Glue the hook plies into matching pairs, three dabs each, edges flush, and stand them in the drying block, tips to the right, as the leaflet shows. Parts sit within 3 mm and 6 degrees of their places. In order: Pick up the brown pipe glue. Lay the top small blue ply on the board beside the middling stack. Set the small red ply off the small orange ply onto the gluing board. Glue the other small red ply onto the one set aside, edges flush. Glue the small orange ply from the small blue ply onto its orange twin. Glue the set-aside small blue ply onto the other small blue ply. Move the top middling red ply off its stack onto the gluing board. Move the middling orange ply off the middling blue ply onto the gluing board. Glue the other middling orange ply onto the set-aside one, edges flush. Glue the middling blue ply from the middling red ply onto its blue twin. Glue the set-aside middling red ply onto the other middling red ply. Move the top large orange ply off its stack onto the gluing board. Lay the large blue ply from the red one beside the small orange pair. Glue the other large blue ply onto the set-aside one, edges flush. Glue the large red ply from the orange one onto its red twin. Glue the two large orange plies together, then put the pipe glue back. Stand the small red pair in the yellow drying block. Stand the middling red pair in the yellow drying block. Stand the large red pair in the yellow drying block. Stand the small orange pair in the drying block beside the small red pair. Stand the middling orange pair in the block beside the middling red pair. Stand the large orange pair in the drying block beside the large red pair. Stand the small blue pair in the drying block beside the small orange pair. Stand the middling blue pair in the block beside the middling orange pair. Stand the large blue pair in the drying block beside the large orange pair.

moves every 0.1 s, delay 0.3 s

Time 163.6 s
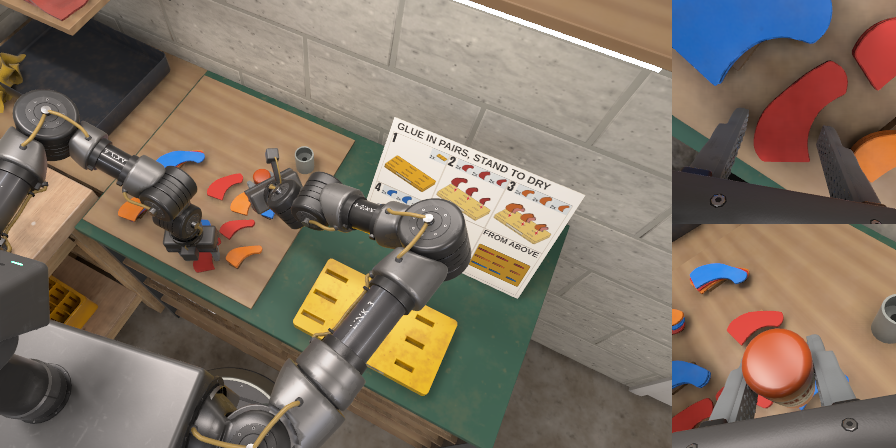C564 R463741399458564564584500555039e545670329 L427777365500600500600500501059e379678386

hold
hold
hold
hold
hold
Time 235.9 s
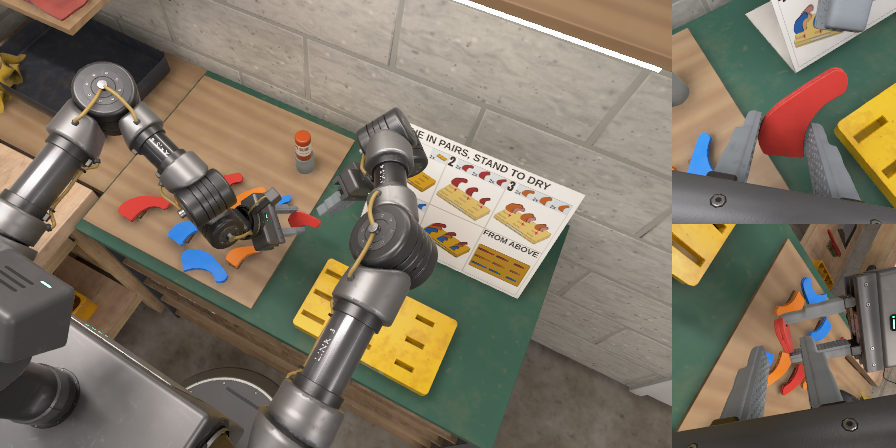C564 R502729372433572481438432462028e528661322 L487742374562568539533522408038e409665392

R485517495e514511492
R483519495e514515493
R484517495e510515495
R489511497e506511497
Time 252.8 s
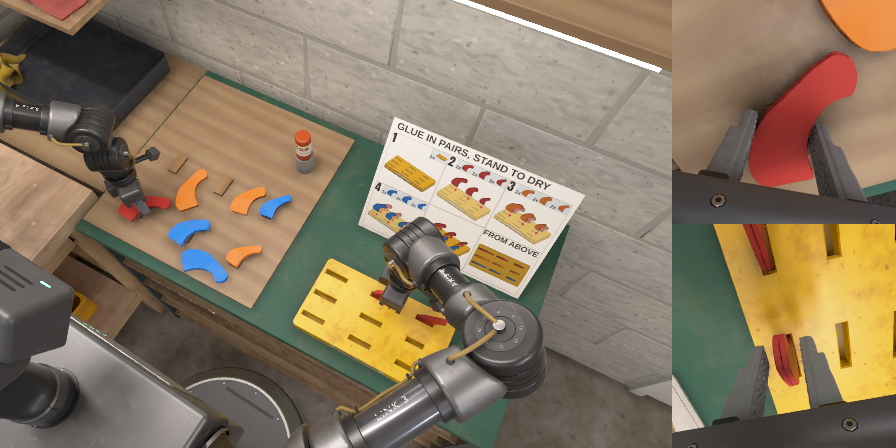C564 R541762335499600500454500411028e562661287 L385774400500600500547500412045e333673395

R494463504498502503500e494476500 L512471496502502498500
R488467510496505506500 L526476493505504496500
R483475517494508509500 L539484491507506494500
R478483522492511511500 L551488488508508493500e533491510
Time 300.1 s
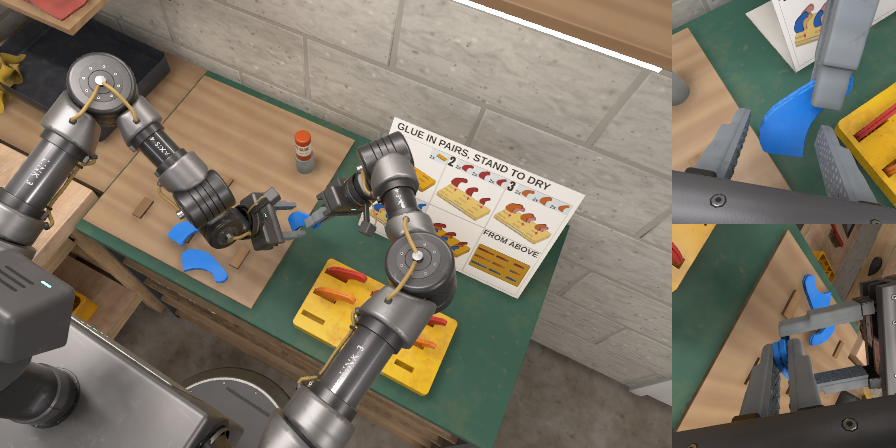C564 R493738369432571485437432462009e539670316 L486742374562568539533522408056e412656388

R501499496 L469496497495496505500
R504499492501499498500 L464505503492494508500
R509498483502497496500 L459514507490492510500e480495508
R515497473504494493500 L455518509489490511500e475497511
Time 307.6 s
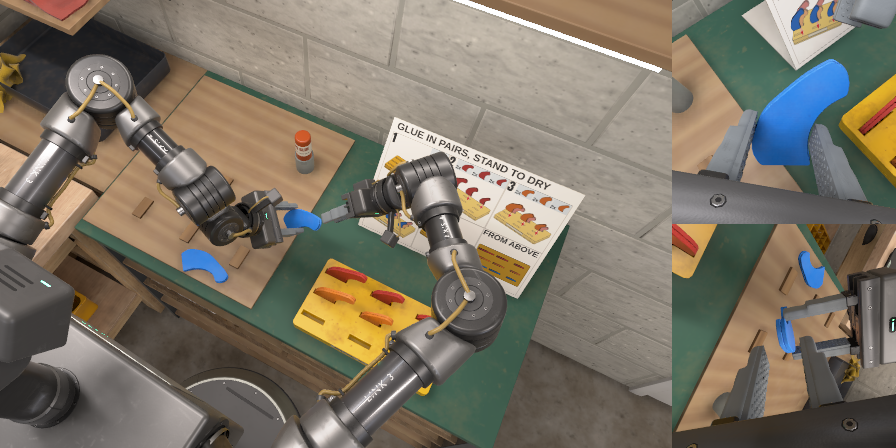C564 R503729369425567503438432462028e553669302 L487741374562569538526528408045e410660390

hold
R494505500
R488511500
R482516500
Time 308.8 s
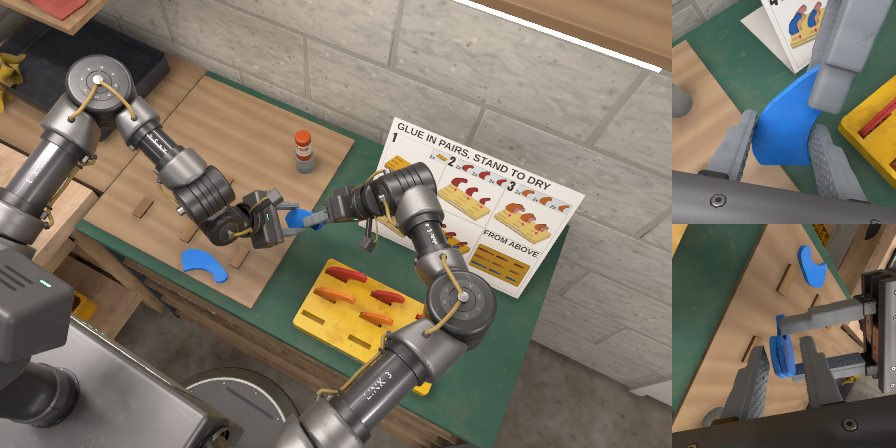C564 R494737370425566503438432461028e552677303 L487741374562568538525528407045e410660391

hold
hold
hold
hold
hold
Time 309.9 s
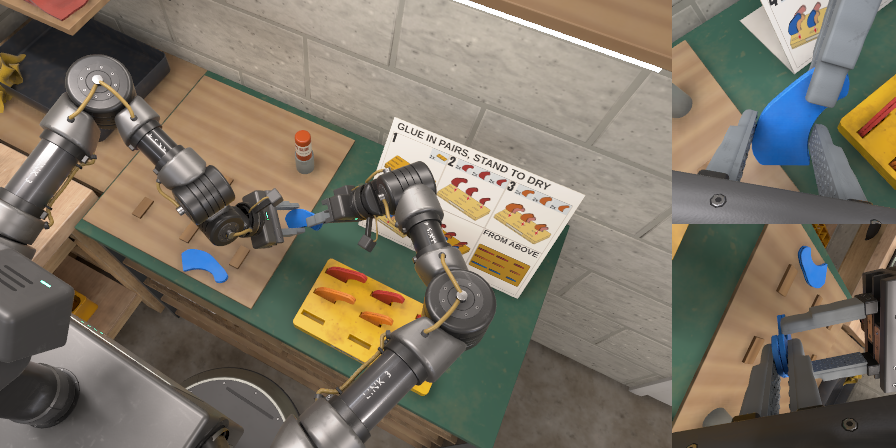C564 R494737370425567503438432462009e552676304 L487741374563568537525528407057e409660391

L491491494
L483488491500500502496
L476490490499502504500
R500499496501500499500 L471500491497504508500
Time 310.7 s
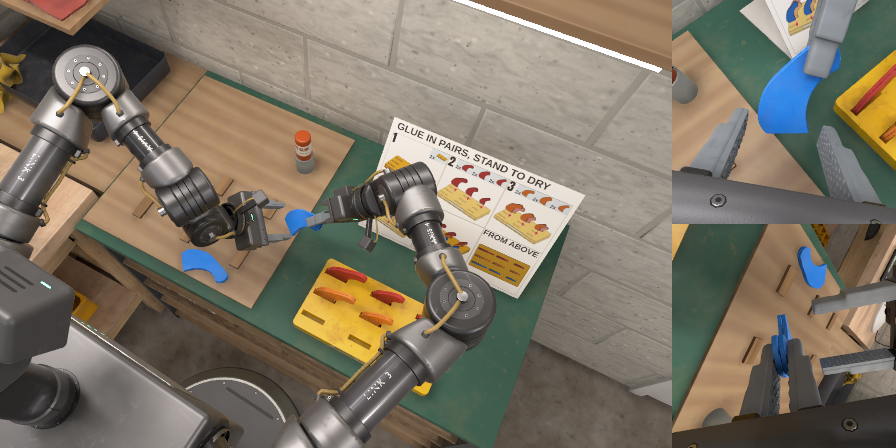C564 R494737369426567503437432461009e553676302 L477738370559574533520527406059e405654391

R500491452508490488500 L456523492494509519500
R503491448508488487500 L456523492494509519500e484503507
R507494449508488487500 L456523493494509519500e488504505
R512498453508488487500 L457522494494509518500e490505504
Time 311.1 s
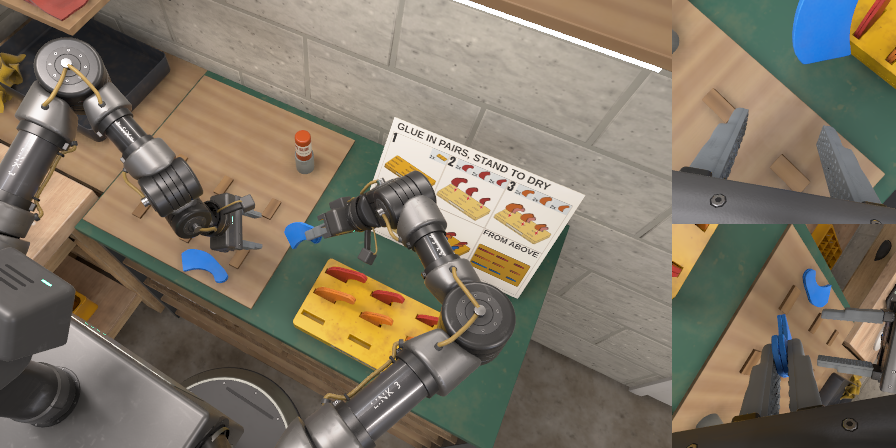C564 R494735357433574501435442451009e560671293 L460747367542588521502522402059e397656395

R518501455508488487500 L457522494493509518500e491507504
R524504457508487487500 L460520494494508517500
R530508460508487487500 L465516495495507515500
R535512463508488487500 L474512496497505511500
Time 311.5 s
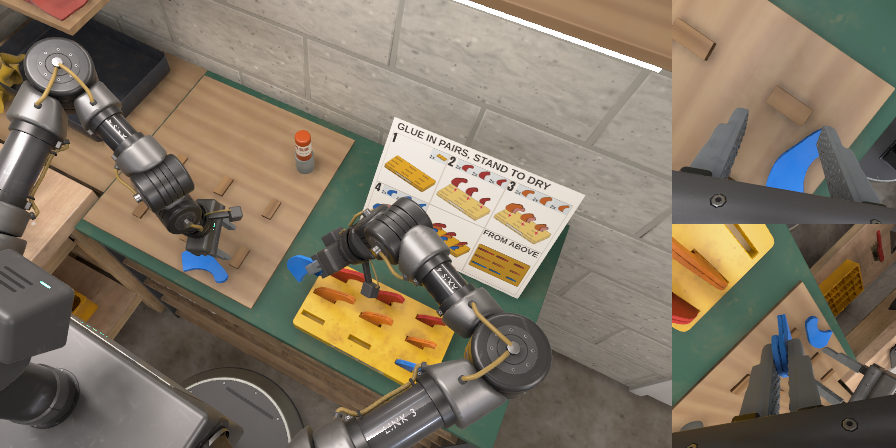C564 R497733337447585502435461435009e566664281 L443756364521597509486512402059e392658397

R541514466509488486500e510496463 L482508497497504508500
R541515469508489487500e509499463 L490505498498502505500
R538515473507490488500e508501465
R531517478505492491500
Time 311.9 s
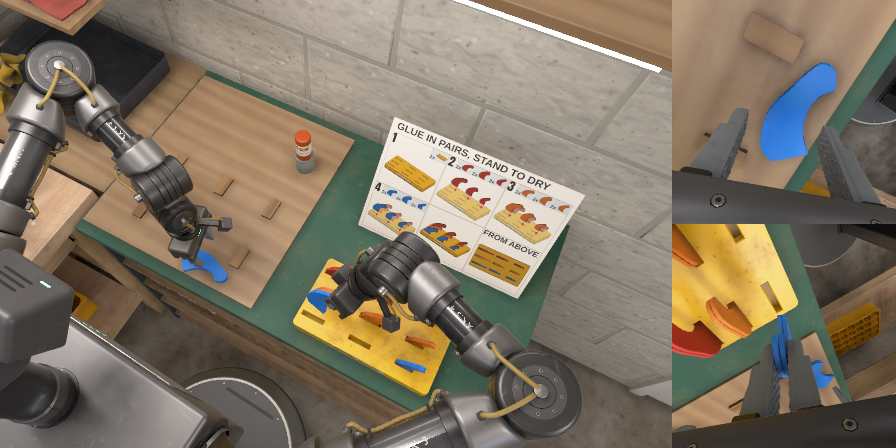C564 R510737322463593505442481421009e571662267 L430762362503600501476502403059e391661397

R523521485504494493500
R513523491502496496500
R507521495501498497500
R502514499
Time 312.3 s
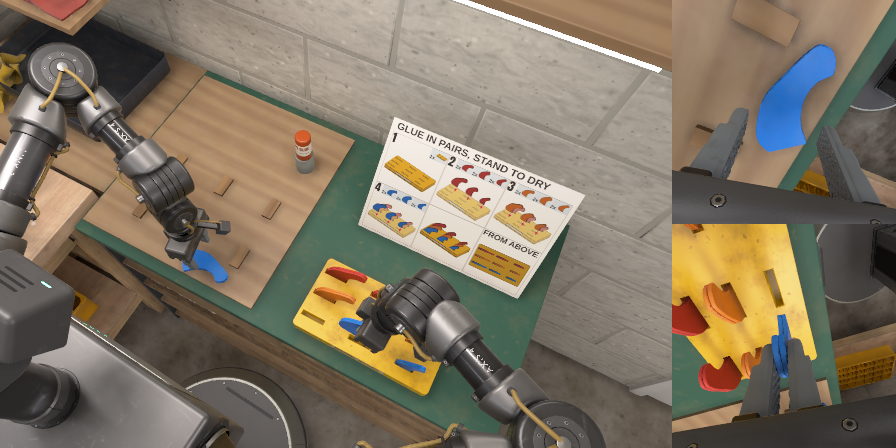C564 R524743312476596510451497413009e574664255 L429763362500600500475500403059e391661397

R500506500 L499500500
hold
hold
hold
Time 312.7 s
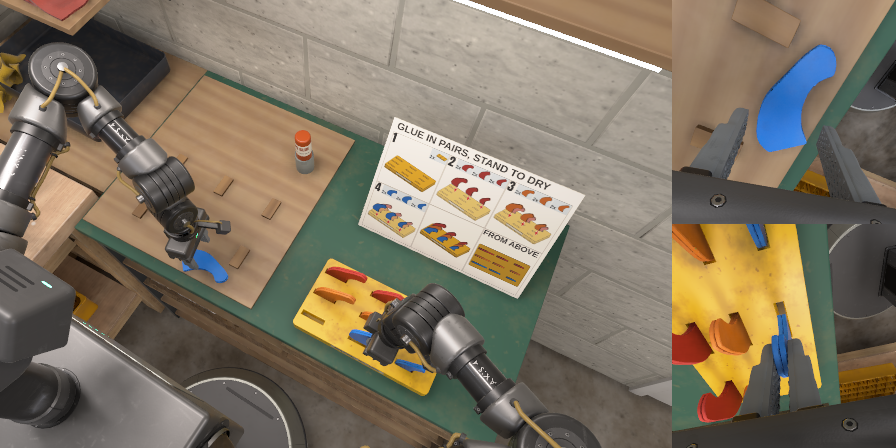C564 R527751310479597511454500411009e574668254 L429763362500600500475500403059e391661397

R500505501 L501510500
R500511501 L501519501
R500514500 L501527501
R500514500 L501528501
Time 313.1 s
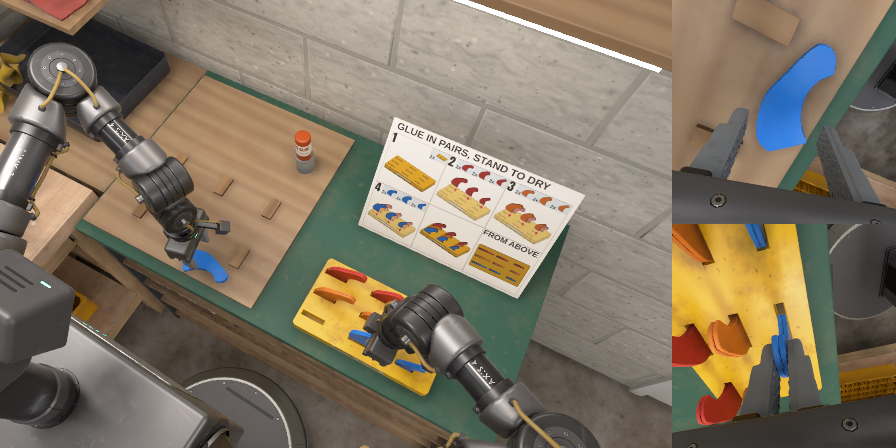C564 R527751310479597511454500411009e574668254 L429763362500600500475500403059e392662398

R501515500 L501523499
R501515501 L500515499
R501513500 L500507500501500500500
R500509500
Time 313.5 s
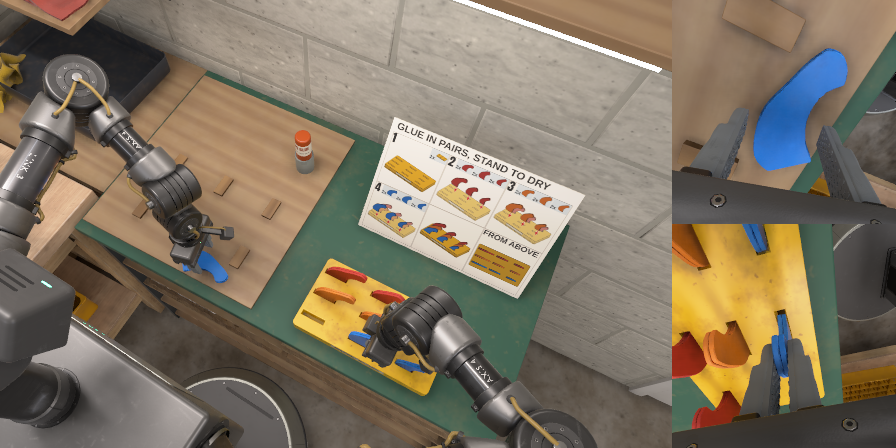C564 R527756311479597511453500411009e574672255 L429774362500600499475499403059e393671398

R500505500
hold
hold
R500500500500500500519 L500500500500500500483
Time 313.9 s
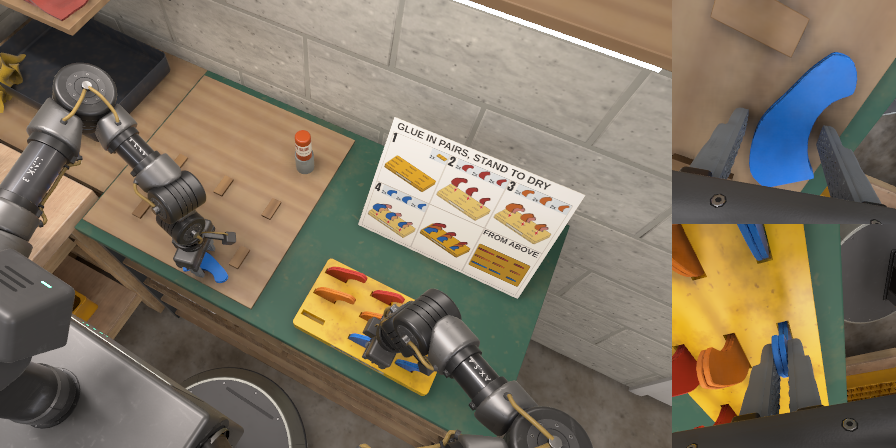C564 R527761311479597511453500411009e574675256 L429776362500600500475500403059e394673398

hold
hold
hold
hold
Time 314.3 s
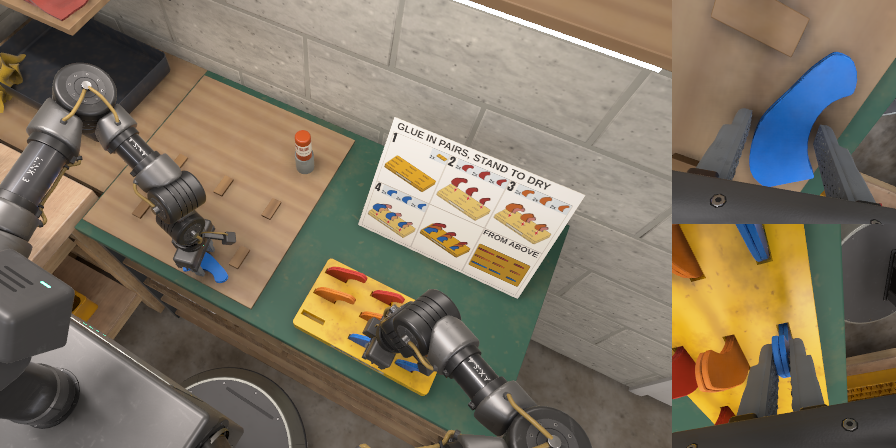C564 R527761311479597511454500411026e574675256 L429776362500600500475500403046e394673398

L500500500500500500496
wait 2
R500491500 L500490500
R500482501 L501480500
R499469503499501500500 L504470500500500499500e497471499
R498463506498502501500 L508466499501500497500e500468496
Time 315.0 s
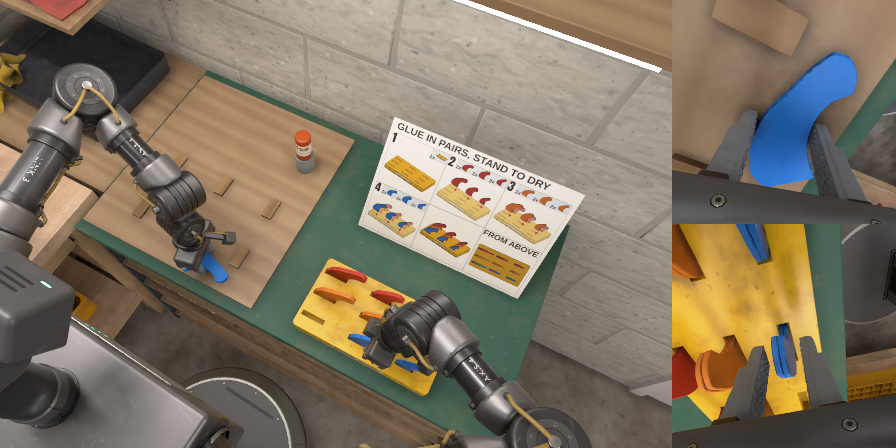C564 R527760311479597511453500411028e575674255 L429775362500600500475500403045e394672398

R497465513495505503500 L520470500503501493500
R496473520492508505500 L532478500505502490500
R495479528489511507500 L546482501507502486500
R495482533488512507500e489486538 L556481501508503483500
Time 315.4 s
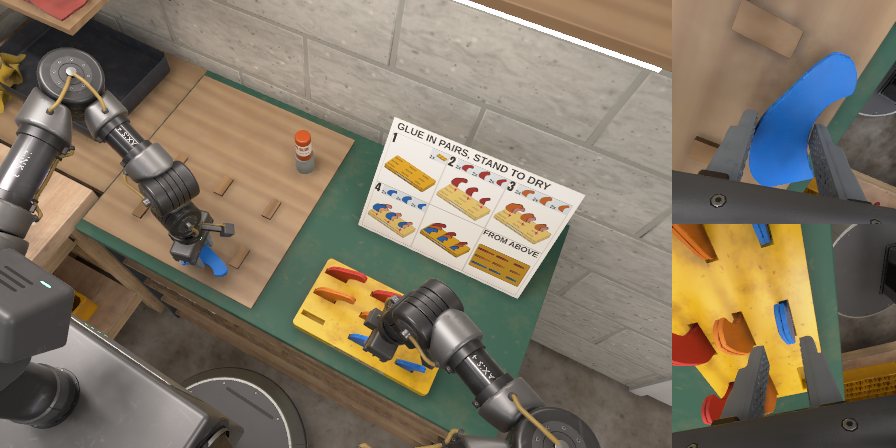C564 R526747313478597509451497413028e574666257 L433763362504600502474503403045e394661397

R494484534488513508500e487486538 L560480501508503481500
R493484534488513508500e484485539 L561480500509503481500
R493483534487514508500e482485539 L561479500509503480500
R493483534487513507500e480486539 L561478500509503480500
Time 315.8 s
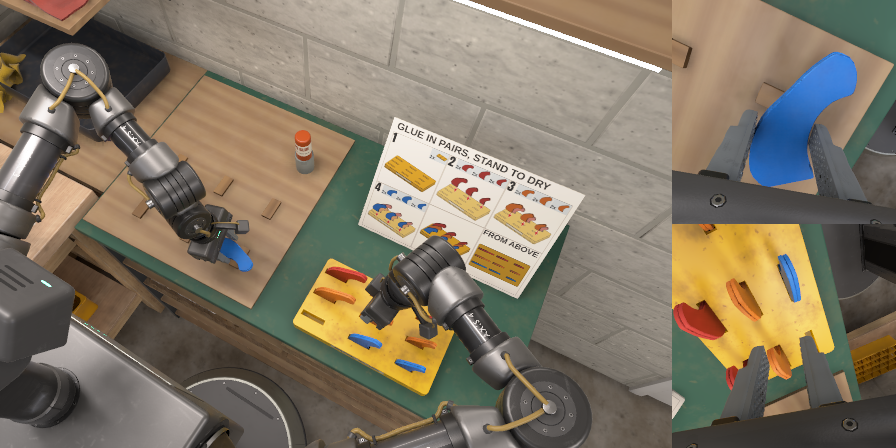C564 R524740325469595498439479424028e570661271 L453756363525596512473518405045e401658394

R494483534488513507500e478485537 L561478500509503480500
R493483534488513508500e476487537 L559479500509503481500
R493483534488513508500e474489537 L559478499509503481500
R493484532489513507500e472490536 L554479500508502482500
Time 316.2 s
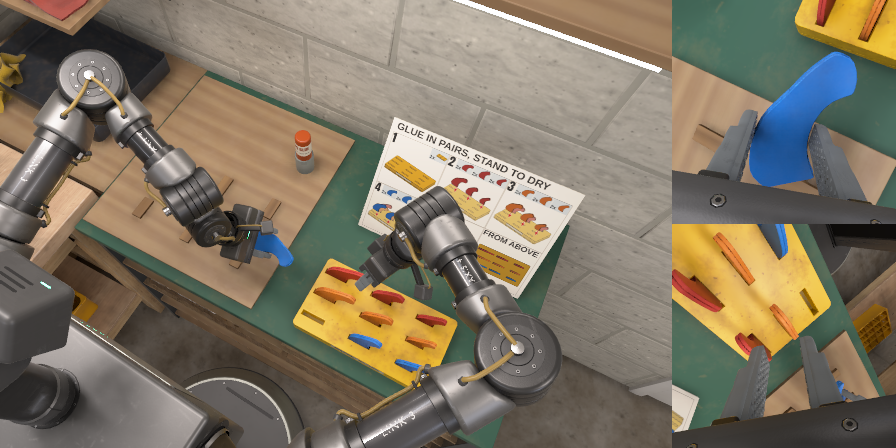C564 R522733338458590488430460441028e561655286 L477748363549584522477537410045e409658390

R495486528490511506500e474493531 L546482500507502484500
R496488523492509505500 L536486500506502488500
R497492517495506503500 L525490500504502491500
R497495511497504502500 L516494499503501494500
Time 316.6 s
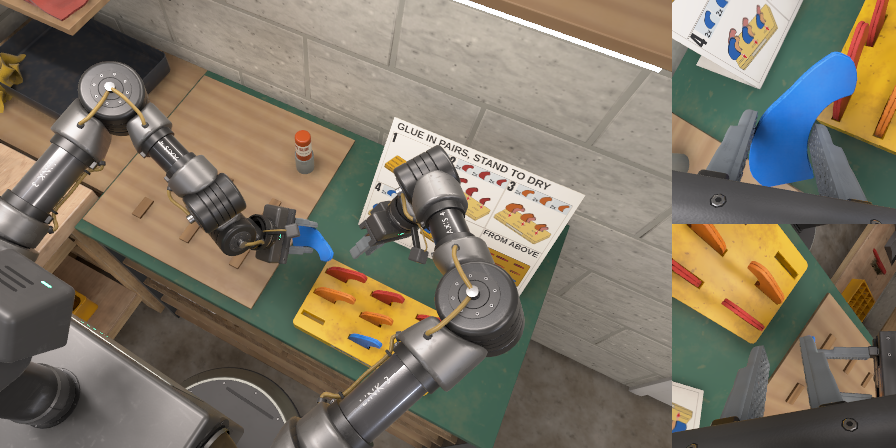C564 R519727351447583483426445462028e551651300 L499740363568568528484551415045e416662387

L508497500
hold
R500500499500500500500 L500499500
R500500500
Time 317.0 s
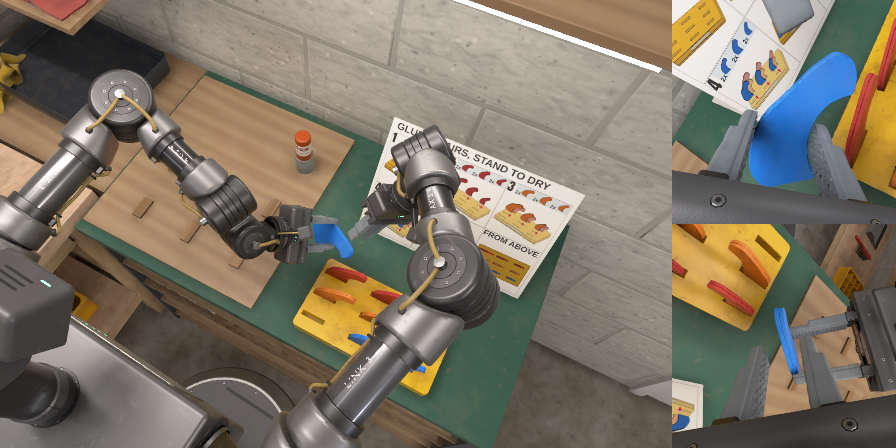C564 R518724356443580482426440470028e545651306 L507737363574560530488556418045e418665387

hold
hold
hold
hold
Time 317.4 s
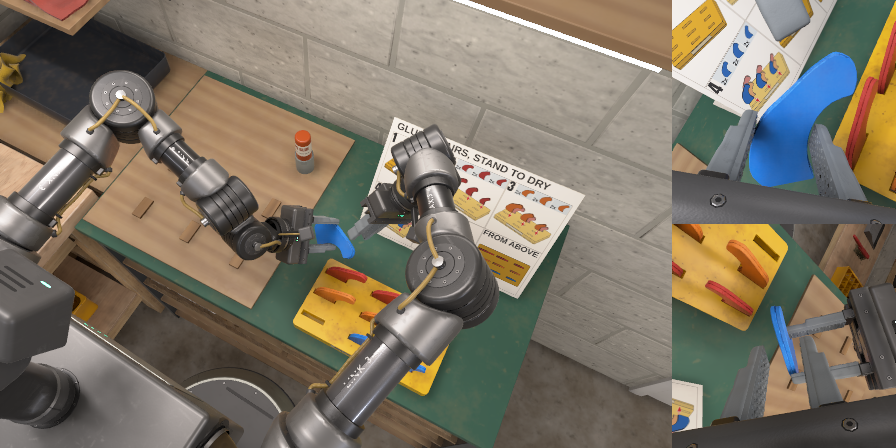C564 R518724356443580482426440470028e545651306 L507737363574560530488556418045e418665387

R500500499
hold
hold
R500500500
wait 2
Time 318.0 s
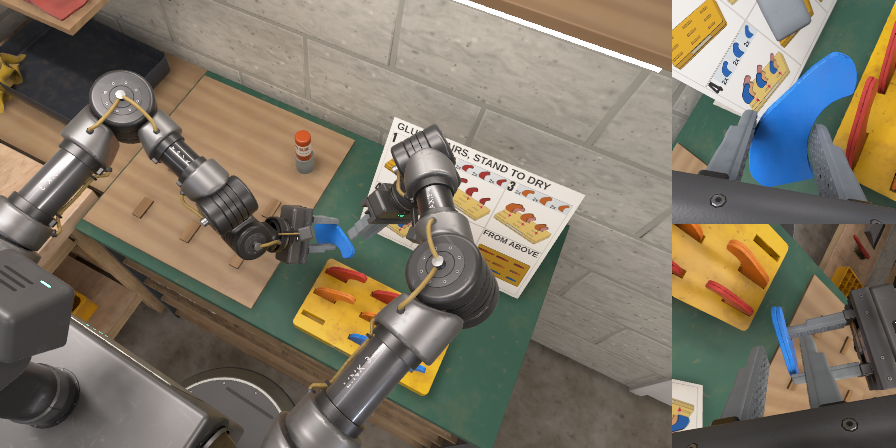C564 R518724356443580482426440470028e545651306 L507737363574560530488556418045e418665387

R496506498
R491513497500500501500
R486520495
R485522495
R486519495
R489513497
R494507498
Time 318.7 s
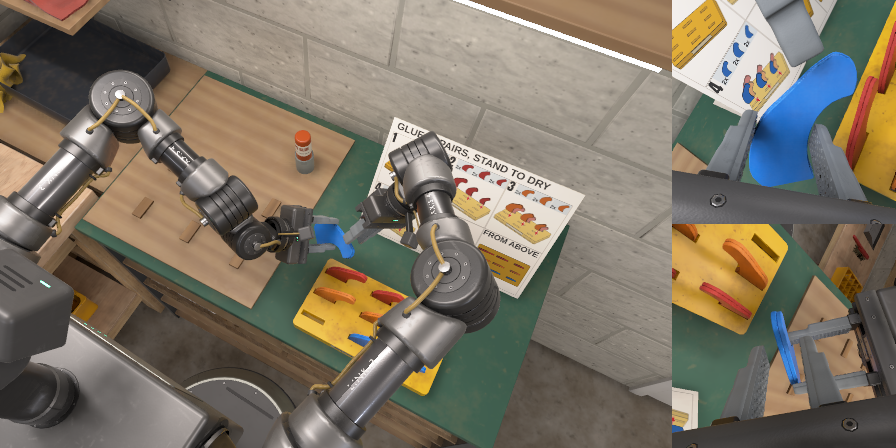C564 R514730355442579481426439470028e549657305 L507737363574560530488556418045e418665387

hold
hold
R500499500500500500480
hold
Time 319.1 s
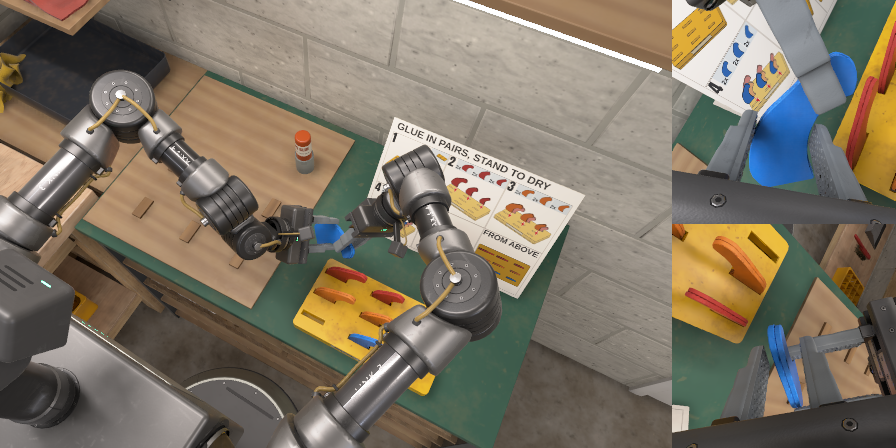C564 R511735354442579482426439470028e550660304 L507737363574560530488556418045e418665387

hold
hold
hold
hold
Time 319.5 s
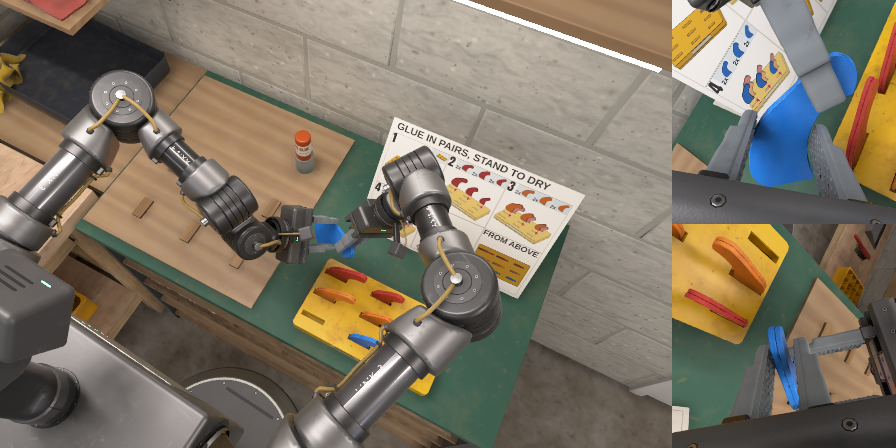C564 R511735354442580482426440470009e550660304 L507737363574560530488556418045e418665387

L500500500500500499518
hold
L500500500500500500500
hold
L498498499
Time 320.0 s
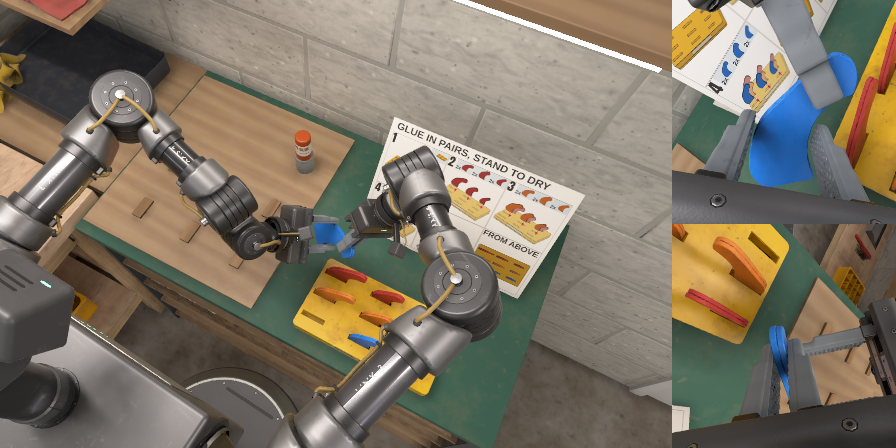C564 R511735354442580482426440470009e550660304 L507737363574560530488556418062e418665387

L493494497
R500500500 L485488494
L477481491e496477498
R499499498501499499500 L473478489e497470495
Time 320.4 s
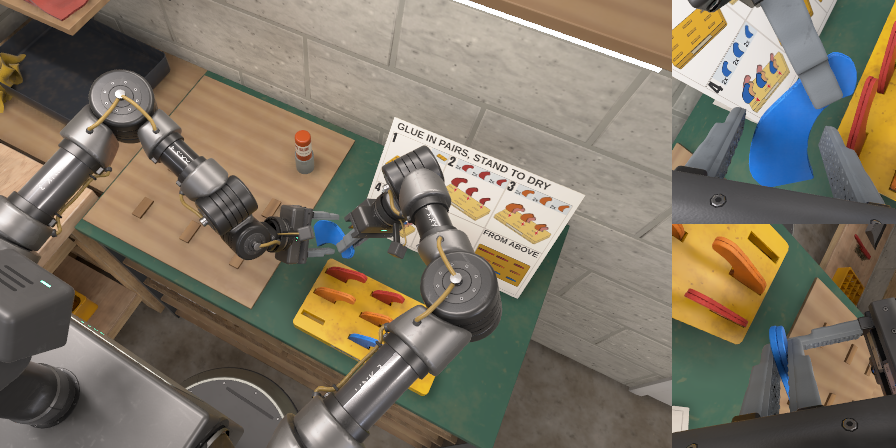C564 R511735354442579482426439470009e550660304 L505735362574560530488556418063e418664387

R499497495501497497500 L474478489e498469493
R499494489502494494500 L479483491e499474493
R498491484503490491500 L485488494
R497488480504487489500 L491494497
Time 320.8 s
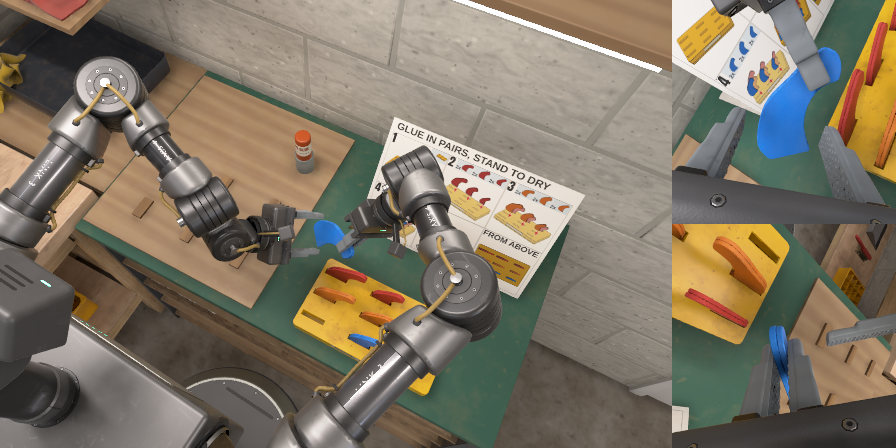C564 R511735353444581481426441468009e550659304 L496728359574560530488556418063e416654386

R496486478504486488500 L496497498
R496485478504485487500e494467492
R497485477504485486500e490462492
R497486477504485486500e488464493
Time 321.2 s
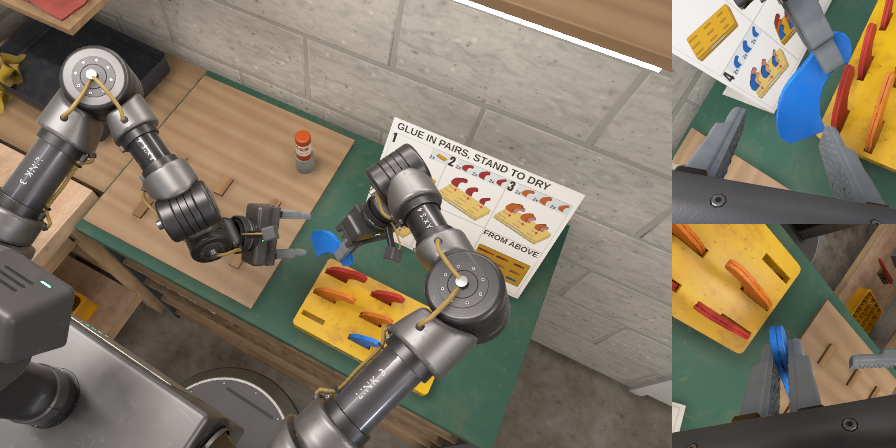C564 R510731346459588478425453454009e550652301 L492725357574560530488556418063e416649384

R496488477504485487500e490472494 L499500500
R496493478504485487500e490477496
R497498479504485487500
R497505479504485487500
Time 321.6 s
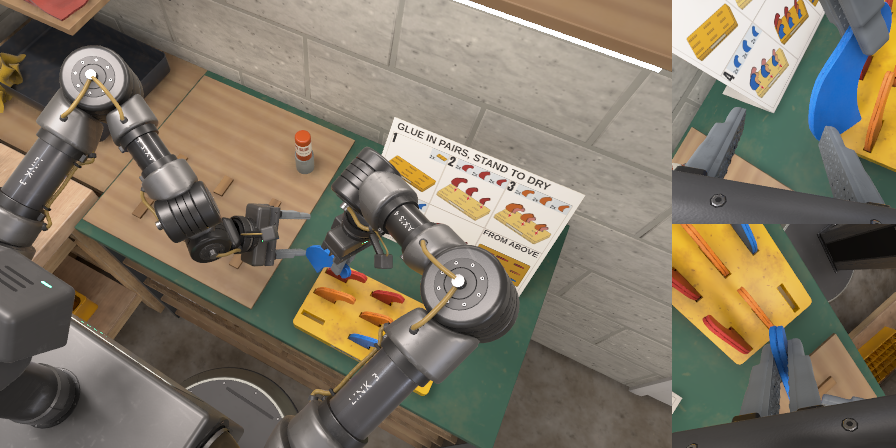C564 R509725337481595477429471436009e547638298 L492725357574560530488556418063e416649384

R497513479504485487500
R497522479504485487500
R497530481504486488500
R497536484503489490500
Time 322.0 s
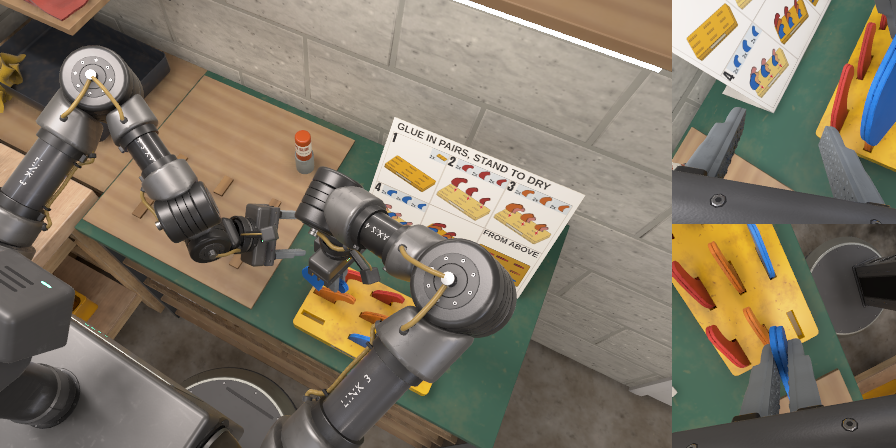C564 R508727328503598482440487421009e543633298 L492725357574560530488556418063e416649384

R498538489502492493500
R499534494501495496500
R499526497
R499515499
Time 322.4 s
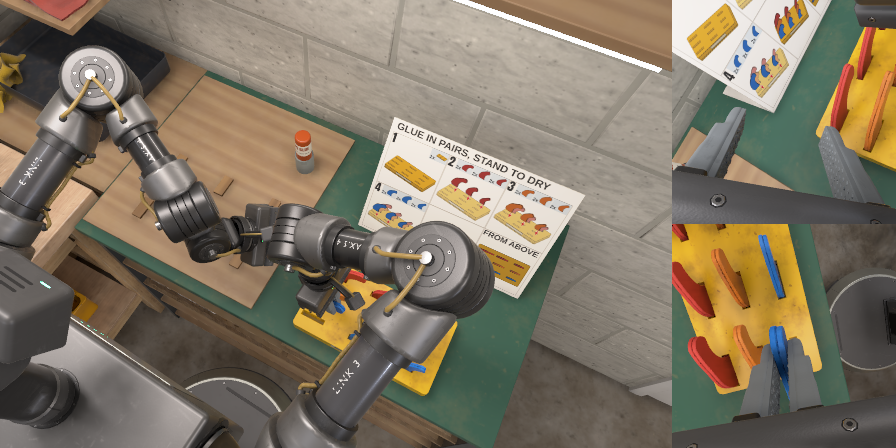C564 R507740322519597488452499412009e538639307 L492725357574560530488556418063e416649384

R500506499
R500501500
hold
hold
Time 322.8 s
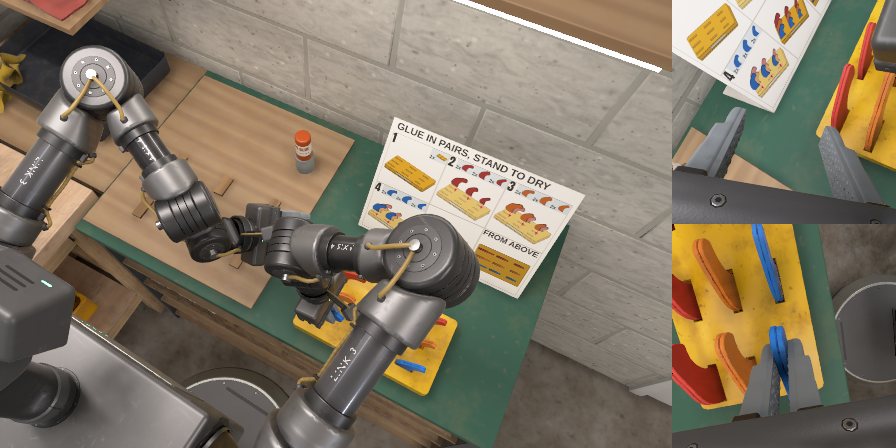C564 R506748321521597489454500411009e538645310 L492725357574560530488556418063e416649384

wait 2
L494501506499499500500
L488503513498497500500
L478505525497495501500
R499501500 L470507534496493501500
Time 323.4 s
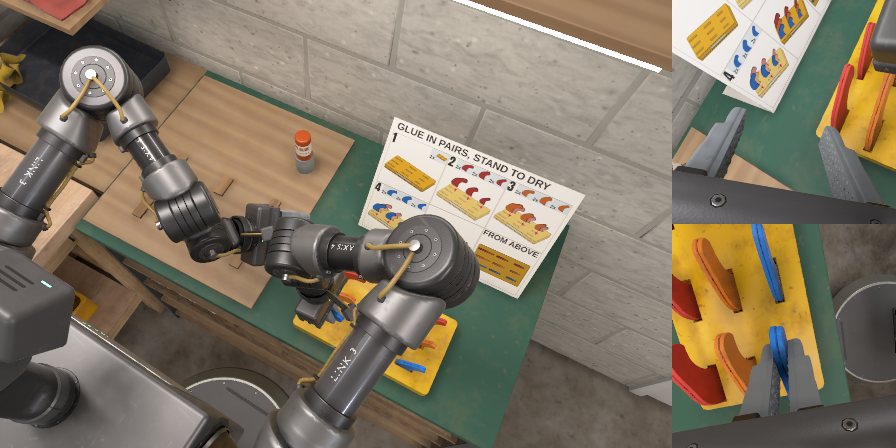C564 R506748321521597489454500411009e538645310 L492725357574560530488556418063e415649385

R499505500500500499500e496501504 L463509542495492502500
R498510501 L461510544494491502500
R498513501 L460510545494491502500e436515522
R499515500 L461510544495491502500e436516517
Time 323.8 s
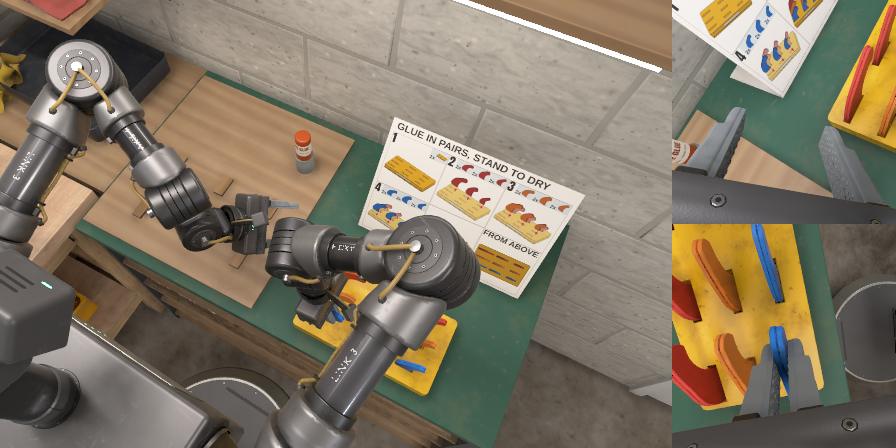C564 R507748321521597489454500411009e537646311 L482727368571562533494552415063e400653393

R501515500 L466509539495493502500e443513511
R502515500 L471507532496494501500
R502512501 L479504523497495501500
R501509500 L486503515
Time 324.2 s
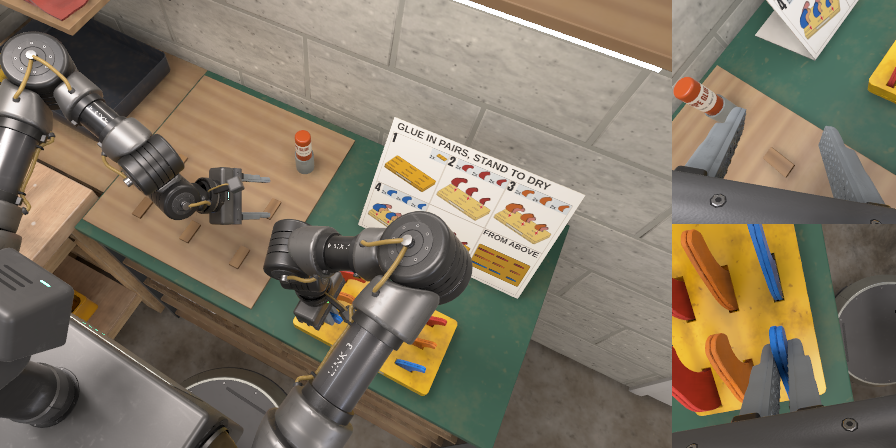C564 R506754321522597489454500411009e536650313 L467731385565567536503545411063e376659400

R501505500 L494502507499498500500
R501502500500500500519
hold
R500500500
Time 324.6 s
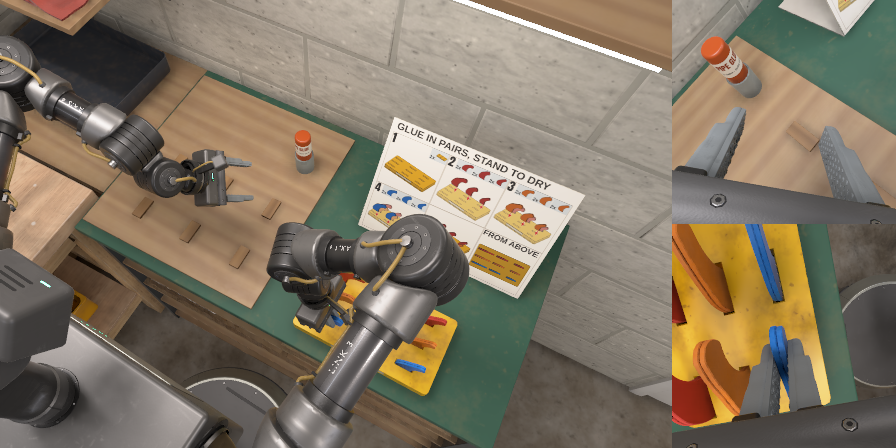C564 R507758322522597489454500411009e537654314 L459733393563569537507542410063e366661400

hold
L500499500
hold
hold
